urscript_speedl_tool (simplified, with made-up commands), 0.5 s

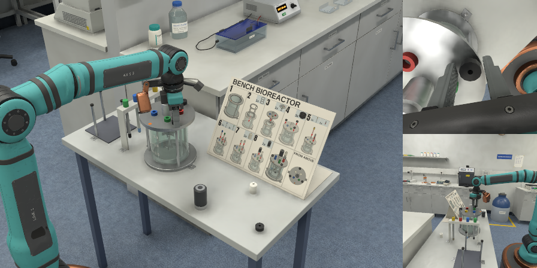R -110 870 1409, 1 100 0, 16 -1 -99, 35. Camera 1072, -1 55 84, 100 3 0

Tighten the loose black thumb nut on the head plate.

speedl(in_tool([-0.001, 0.000, 0.000, 0.00, 0.00, 0.00]), a=5)
rq_move(255)
